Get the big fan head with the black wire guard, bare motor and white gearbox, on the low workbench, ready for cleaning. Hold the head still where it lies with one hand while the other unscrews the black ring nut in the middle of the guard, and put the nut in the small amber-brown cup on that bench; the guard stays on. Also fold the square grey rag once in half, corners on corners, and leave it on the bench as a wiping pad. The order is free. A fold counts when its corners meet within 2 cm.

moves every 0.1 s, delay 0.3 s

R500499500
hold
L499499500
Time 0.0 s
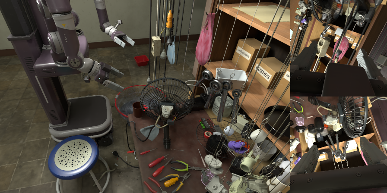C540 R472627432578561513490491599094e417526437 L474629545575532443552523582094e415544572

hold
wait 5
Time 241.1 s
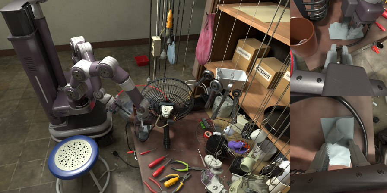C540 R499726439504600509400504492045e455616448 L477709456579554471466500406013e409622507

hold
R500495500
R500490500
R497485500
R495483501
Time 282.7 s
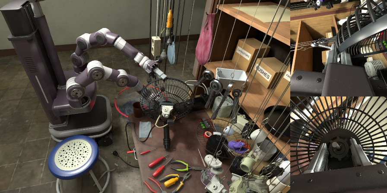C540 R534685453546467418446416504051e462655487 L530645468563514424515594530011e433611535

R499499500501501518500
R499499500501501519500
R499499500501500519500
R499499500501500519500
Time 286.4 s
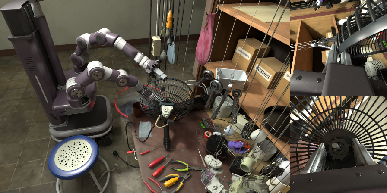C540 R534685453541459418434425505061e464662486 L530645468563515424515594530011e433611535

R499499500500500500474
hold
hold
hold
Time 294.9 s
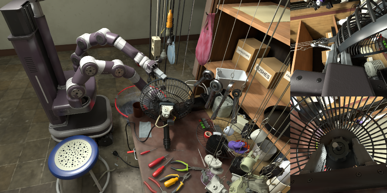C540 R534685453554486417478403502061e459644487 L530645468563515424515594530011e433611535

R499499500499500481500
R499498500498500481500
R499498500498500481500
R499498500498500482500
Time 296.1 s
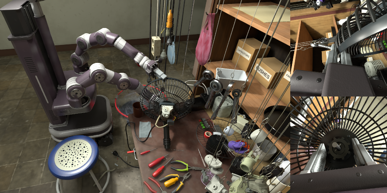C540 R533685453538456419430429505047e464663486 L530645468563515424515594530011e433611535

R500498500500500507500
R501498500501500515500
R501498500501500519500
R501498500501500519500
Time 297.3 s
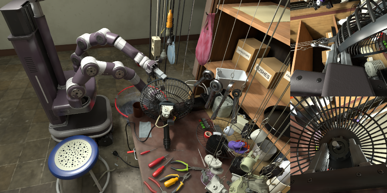C540 R533685453555489417482402501047e458641487 L530645468563514424515594530011e433611535

R500499500501500519500
R500499500501500519500
R500499500501500519500
R500499501500500518514
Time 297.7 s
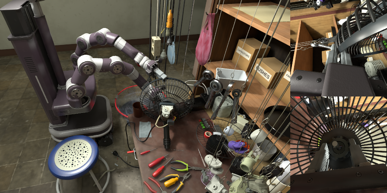C540 R534686453556506417510401499047e456633486 L530645468563514424515594530011e433611535

R500499501500500511500
R500499500
hold
R500499500500500499500
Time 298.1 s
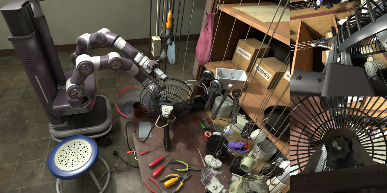C540 R534686454553520417534406498061e456627486 L530645468563514424515594530011e433611535

R500498500499500492500
R499498500499500485500
R499498501498500481500
R500498501498500480500
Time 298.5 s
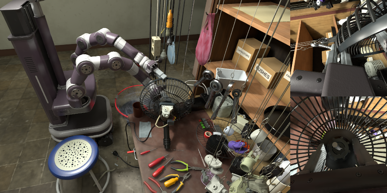C540 R534686453553518417530405498061e456628486 L530645468563514424515594530011e433611535

R500499500498500480500
R499499500499500481500
R499499500499500481500
R499498500498500481500
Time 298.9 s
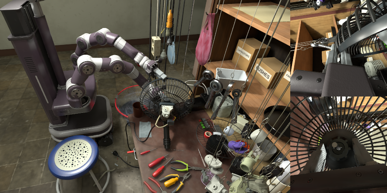C540 R534685454556501417502400500061e457635487 L530645468563515424515594530011e433611535

R499498500498500481500
R499499501498500481500
R499499501498500481500
R499498500498500481500
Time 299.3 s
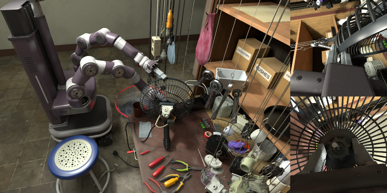C540 R534685453554484417474403502061e459644487 L530645468563515424515594530011e433611535

R499498500498499480500
R499499500498499481500
R499499500498500481500
R499498500499500482500
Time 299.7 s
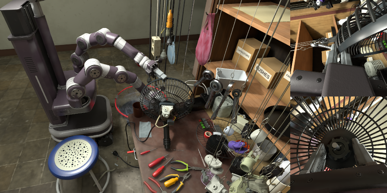C540 R534685454547468418448415504061e462654487 L530645468563515424515594530011e433611535

R499499500499500489500
R499499500499500496500
hold
R500499501500500500474
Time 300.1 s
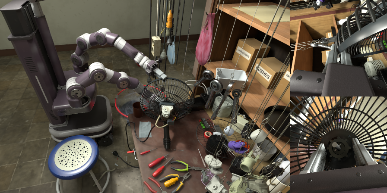C540 R533685453538457418430429505061e464663487 L530645468563515424515594530011e433611535

hold
hold
hold
R499499500500499501500
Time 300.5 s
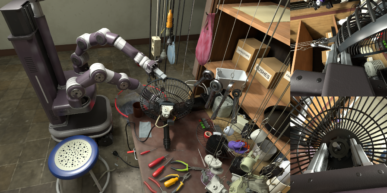C540 R533685454537456418429430506051e464664487 L530645468563515424515594530011e433611535

R500499500500500508500
R500499500501500515500
R500499501502500519500
R500499501501500519500
R500499500501500519500
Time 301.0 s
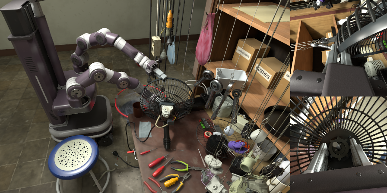C540 R534685454542461418437422505051e463659487 L530645468563515424515594530011e433611535

R500499500501500519500
R500499500501500519500
R500499501501500519500
R500499501501500519500
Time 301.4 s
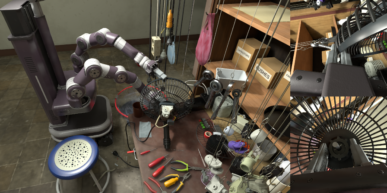C540 R534685454551476418462407503051e460648487 L530645468563514424515594530011e433611535

R500499501501500519500
R500499501501500518500
R500499501501500518500
R500499501501500519500
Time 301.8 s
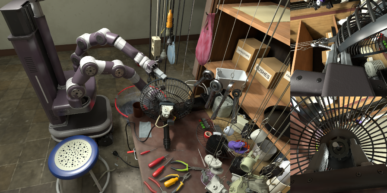C540 R534685454556494417490401501051e458639487 L530645468563514424515594530011e433611535

R499499501501500519500
R499499501501500518500
R499499501501500517500
R500498501500500511500
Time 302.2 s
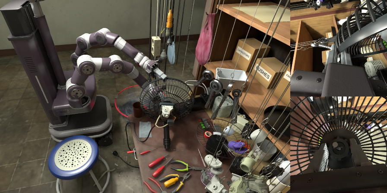C540 R534686454555511417518402499051e456631486 L530645468563514424515594530011e433611535

R500498501500500504500
hold
hold
R500498501500500499510
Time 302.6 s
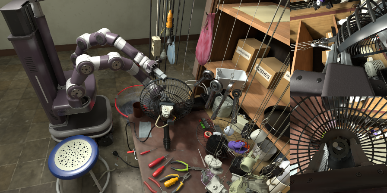C540 R534686454552521417534406498051e456627486 L530645468563514424515594530011e433611535

hold
hold
R499499500
R499499500499500496500
R499498500499500488500
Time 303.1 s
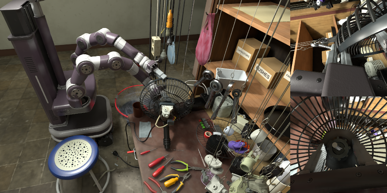C540 R534686454552521417534406498061e456627486 L530645468563514424515594530011e433611535

R500498500498500482500
R500499500498500481500
R500499500498500481500
R499498500499500481500
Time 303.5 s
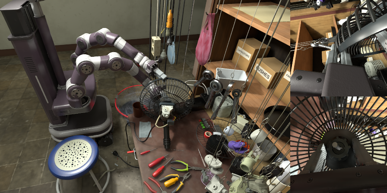C540 R534685454554514417523403498061e456631486 L530645468563514424515594530011e433611535

R499498500499500481500
R499498500498500480500
R499498500498500480500
R499499500498500481500
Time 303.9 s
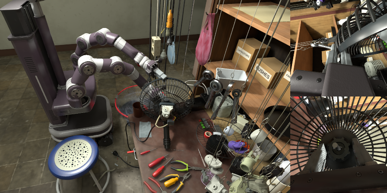C540 R534685454556497417495400500061e458638487 L530645468563515424515594530011e433611535

R499499500498500481500
R499498501498499481500
R499498501498499481500
R499499500498500481500
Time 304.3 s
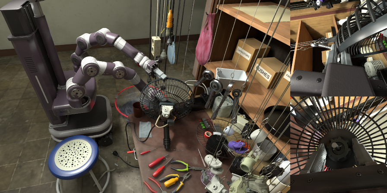C540 R534685454552480417468405503061e460648487 L530645468563515424515594530011e433611535

R499499500498500481500
R499498500498500481500
R499499500499500485500
hold
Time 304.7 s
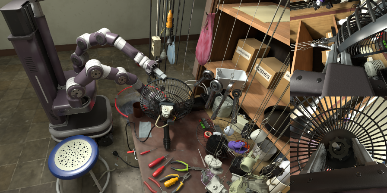C540 R534685454545464418443418505061e463658487 L530645468563515424515594530011e433611535

R499499500499500498500
hold
R500499500500500500474
hold
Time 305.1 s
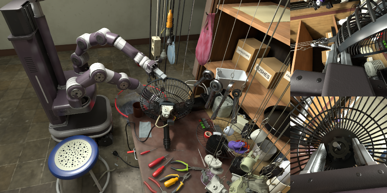C540 R533685454538456418429429505061e464664487 L530645468563515424515594530011e433611535

R500498501
hold
R500498501500499504500
R500498501501500512500
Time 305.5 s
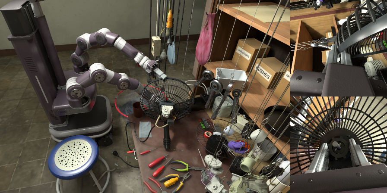C540 R533685454537456418429430506047e464664487 L530645468563515424515594530011e433611535

R501498501501500517500
R501499501501500519500
R501499501501500519500
R500499501501500519500
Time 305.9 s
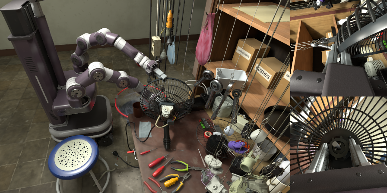C540 R533685454543463418440420505047e463658487 L530645468563514424515594530011e433611535

R500499501501500519500
R500499501501500520500
R501499501501500520500
R501499501501500519500
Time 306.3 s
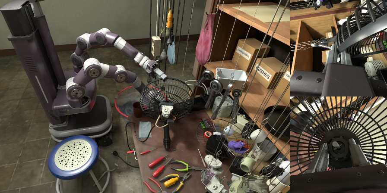C540 R534685454552478417465406503047e460648487 L530645468563514424515594530011e433611535

R500499501501500519500
R500499501501500519500
R500499501501500519500
R500499501501500519500
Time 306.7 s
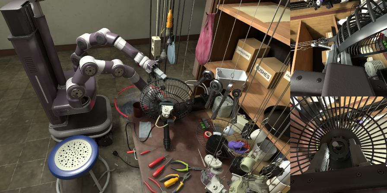C540 R534685454556495417493400501047e458638487 L530645468563514424515594530011e433611535

R500499501501500519500
R500499501501500519500
R500499501501500515500
R500499501500500508500
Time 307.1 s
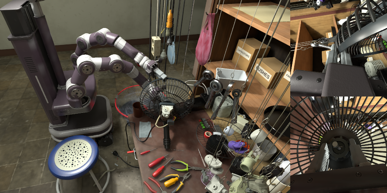C540 R534686454554513417520402499047e456630486 L530645468563514424515594530011e433611535

hold
hold
R500498501500500500514
hold
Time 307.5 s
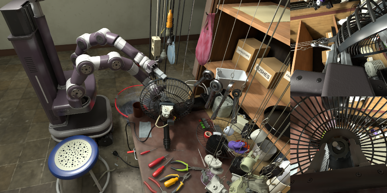C540 R534686454552521417534406498047e456627486 L530645468563514424515594530011e433611535

hold
hold
R500499500499500498500
R500499500499500492500
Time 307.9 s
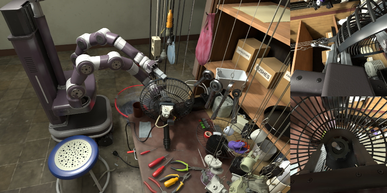C540 R534686454552521417534406497061e456627486 L530645468563514424515594530011e433611535

R499499500499500485500
R499498501498500481500
R500498501498500481500
R500499500498499481500
R500499500498499481500e502522500 Le500498500
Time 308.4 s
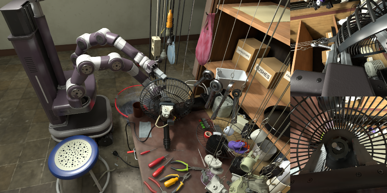C540 R534686454554512417520402499061e456631486 L530645468563514424515594530011e433611535

R499499500498500481500
R499498500499500481500
R499498500499500480500
R499498500498500480500
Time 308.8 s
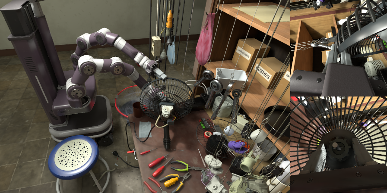C540 R534685454556495417492400501061e457640487 L530645468563515424515594530011e433611535

R499499500498500481500
R499499500498500481500
R499498501498500481500
R499498500498500481500
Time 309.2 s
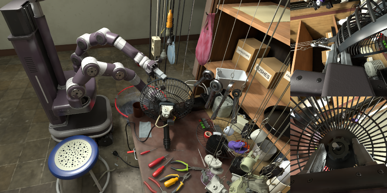C540 R534685454551478417464407503061e460649487 L530645468563515424515594530011e433611535

R499499500498499481500
R499499500498499482500
R499499501499500489500
hold
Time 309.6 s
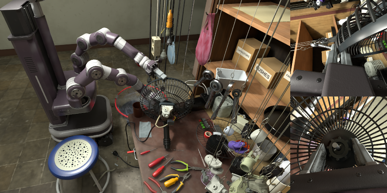C540 R534685454543462418439421505061e463660487 L530645468563515424515594530011e433611535

hold
R500499500500500500474
hold
hold
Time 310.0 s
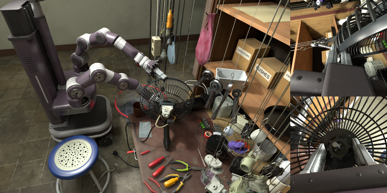C540 R533685454538456418429429505061e463664487 L530645468563515424515594530011e433611535

hold
R500499500500500501500
R500499500500500508500
R500499500501500515500
R500499500501500519500
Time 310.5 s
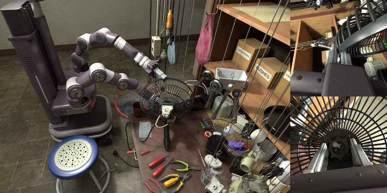C540 R533685454538456418430429506051e463664487 L530645468563515424515594530011e433611535

R500499501501500519500
R500499501501500519500
R500499501501500519500
R500499501501500519500
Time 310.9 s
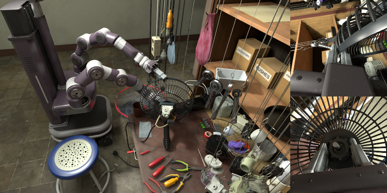C540 R534685454547469418449414504051e461654487 L530645468563514424515594530011e433611535

R500499501501500519500
R500499502501500519500
R500499502501500518500
R500499502501500518500
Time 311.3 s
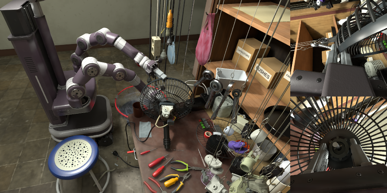C540 R534685454554485417476403502051e458644487 L530645468563514424515594530011e433611535

R500499502501500519500
R500499502501500519500
R500499502501500519500
R500499503501500519500
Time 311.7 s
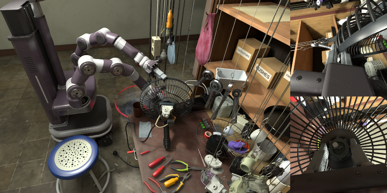C540 R534686454556502417504400500051e456636487 L530645468563514424515594530011e433611535

R500499503501499517500
R500498503501499510500
hold
R500498503
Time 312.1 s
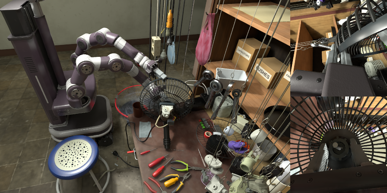C540 R534686454553519417531405498051e455629486 L530645468563514424515594530011e433611535

hold
R500498503499500500510
hold
hold
hold
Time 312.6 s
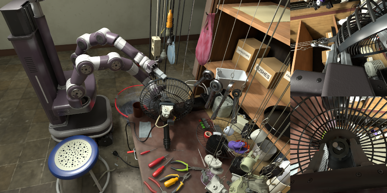C540 R534686454552521417534406498053e455628486 L530645468563514424515594530011e433611535

R500499499500500498500
R500499498500500492500
R499499497499500485500
R499498498499500481500
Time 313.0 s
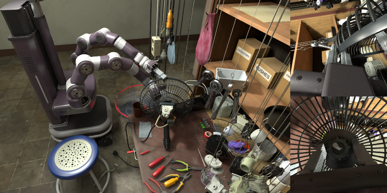C540 R534686455552520417534406498061e455629486 L530645468563514424515594530011e433611535

R499498500498500480500
R500498501498500481500
R500499500498499481500
R499499500498499481500
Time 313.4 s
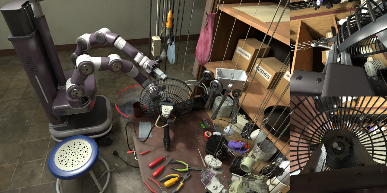C540 R534685454555508417513401499061e456634486 L530645468563514424515594530011e433611535

R499499500498500481500
R499498500498500481500
R499498500498500481500
R499498501499500481500
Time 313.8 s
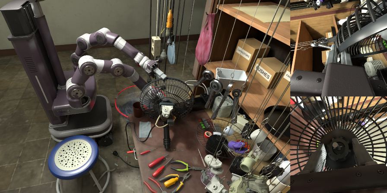C540 R534685454555490417485401502061e458642487 L530645468563515424515594530011e433611535

R499499500499500481500
R499499500498500480500
R499499500498500481500
R499498500498499481500
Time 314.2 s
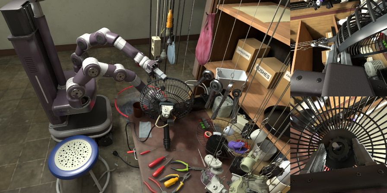C540 R534685454550474417458409503061e460652487 L530645468563515424515594530011e433611535

R499498500498499482500
R499499500499500489500
hold
hold
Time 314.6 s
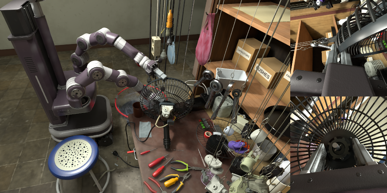C540 R533685454541459418434425505061e463663487 L530645468563515424515594530011e433611535

R500499501499500500474
hold
hold
hold
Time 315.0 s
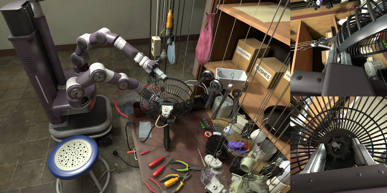C540 R533685454538456418430429505061e463664487 L530645468563515424515594530011e433611535

R500498500500500501500
R500498500501500508500
R500498501501500515500
R500499501501500518500
